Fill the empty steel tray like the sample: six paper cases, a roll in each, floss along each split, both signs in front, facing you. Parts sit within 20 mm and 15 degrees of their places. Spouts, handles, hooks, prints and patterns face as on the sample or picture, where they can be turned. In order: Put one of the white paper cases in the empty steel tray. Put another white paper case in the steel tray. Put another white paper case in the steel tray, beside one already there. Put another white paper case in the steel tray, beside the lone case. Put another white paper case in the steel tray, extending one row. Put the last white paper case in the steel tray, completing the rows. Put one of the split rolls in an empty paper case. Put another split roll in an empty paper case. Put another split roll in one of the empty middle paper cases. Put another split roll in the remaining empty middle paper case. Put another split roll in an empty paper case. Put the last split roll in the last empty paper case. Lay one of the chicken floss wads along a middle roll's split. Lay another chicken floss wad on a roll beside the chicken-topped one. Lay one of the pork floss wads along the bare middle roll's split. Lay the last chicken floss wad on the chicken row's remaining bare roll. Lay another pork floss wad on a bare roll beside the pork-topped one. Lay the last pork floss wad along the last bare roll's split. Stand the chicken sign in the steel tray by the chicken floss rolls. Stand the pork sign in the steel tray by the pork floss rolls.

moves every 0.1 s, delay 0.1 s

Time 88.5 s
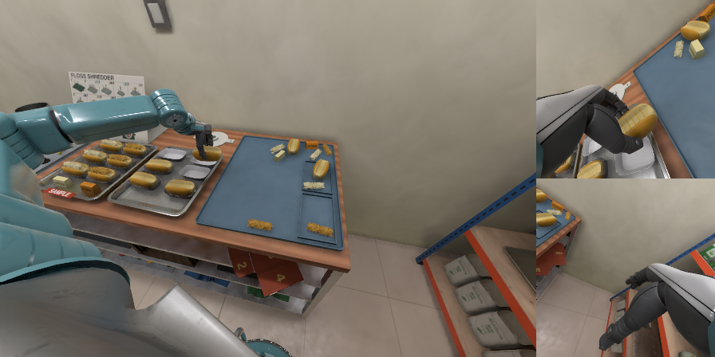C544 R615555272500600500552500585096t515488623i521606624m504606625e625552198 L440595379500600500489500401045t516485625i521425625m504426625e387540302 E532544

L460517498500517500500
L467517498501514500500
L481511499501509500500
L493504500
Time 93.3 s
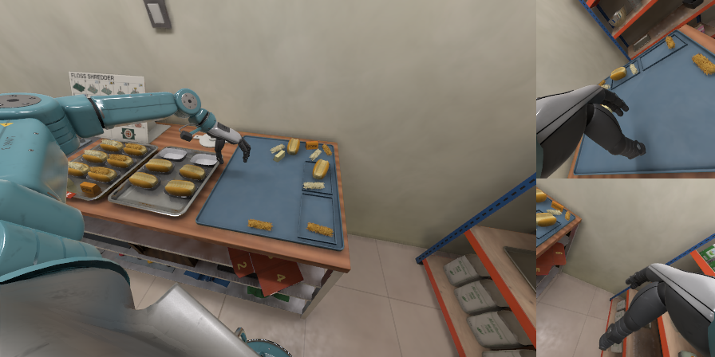C544 R615555272500600500552500585096t515488623i521606624m504606625e625552198 L470597372500600500401500484066t515494625i521412626m504412626e400536316 E532544

L528500498500519500500e527499517
L528501497500519500500e528500516
L527500497500517500500
L517500499500511500500
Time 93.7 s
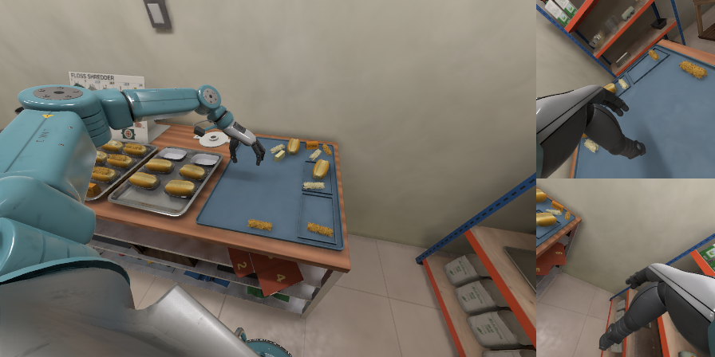C544 R615555272500600500552500585096t515488623i521606624m504606625e625552198 L482597371500600500401500512066t515494625i521412626m504412626e412536323 E532544

L506500500
hold
hold
hold
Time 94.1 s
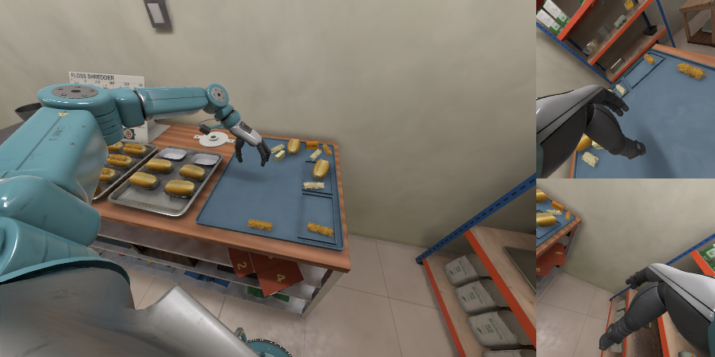C544 R615555272500600500552500585096t515488623i521606624m504606625e625552198 L485597370500600500402500519066t515494625i521412626m504412626e417536325 E532544

B504500495
B514498482
B528496465
B541493450
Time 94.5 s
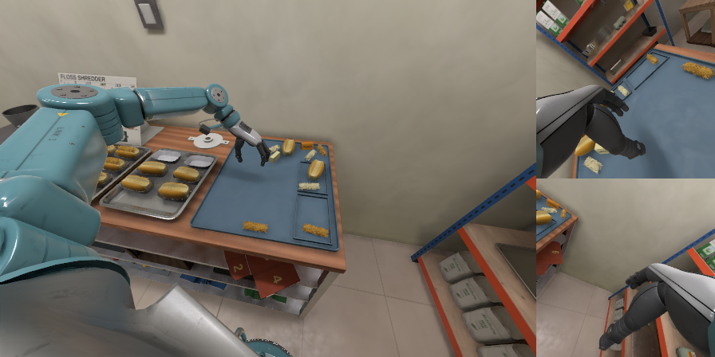C544 R615555272500600500552499585096t515488623i521606624m504606625e625552199 L485596371500600500402500518066t515494625i521412626m504412626e417536326 E532544

B548491441
B549491439
B544492444
B535494456
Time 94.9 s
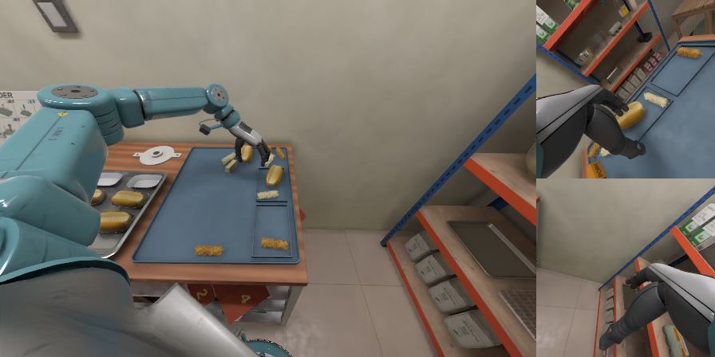C544 R615555272500600500552500585096t515488623i521606624m504606625e623552199 L485597370500600500402500518066t515494625i521412626m504412626e412536321 E532544

B522496472
hold
hold
hold
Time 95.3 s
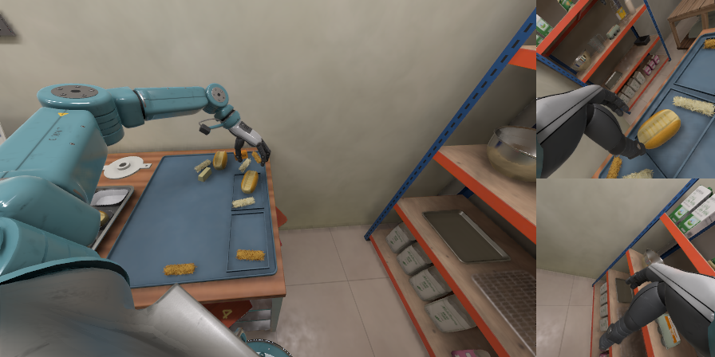C544 R615555272500600500552500585096t515488623i521606624m504606625e625552198 L485597370500600500402500518066t515494625i521412626m504412626e417536325 E532544

hold
hold
hold
hold
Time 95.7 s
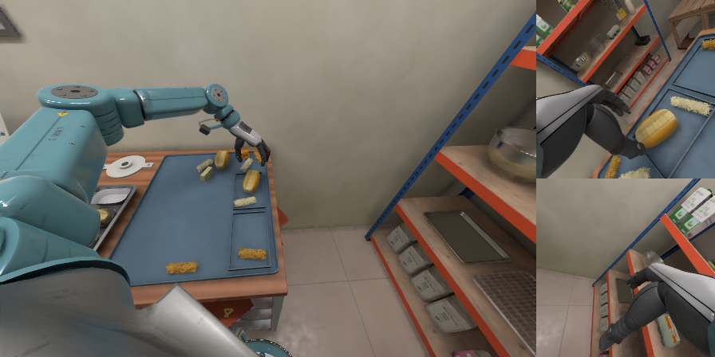C544 R615555272500600500552500585096t515488623i521606624m504606625e625552198 L485597370500600500402500518066t515494625i521412626m504412626e416536325 E532544

hold
L502510501
L503518501
L503514501500501500500
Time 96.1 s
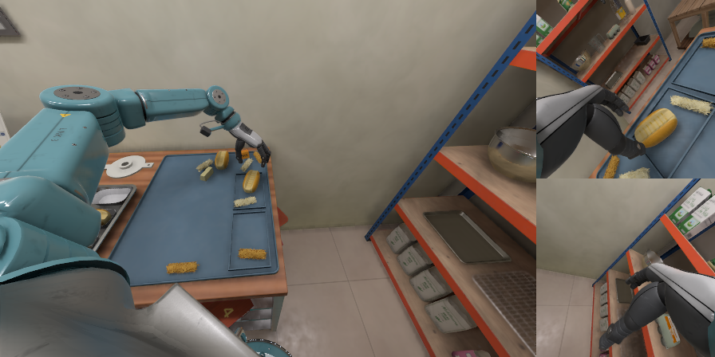C544 R615555272500600500552500585096t515488623i521606624m504606625e625552198 L485599371500600500402500518066t515494625i521412626m504412626e417536326 E532544

hold
hold
hold
hold
L497505491
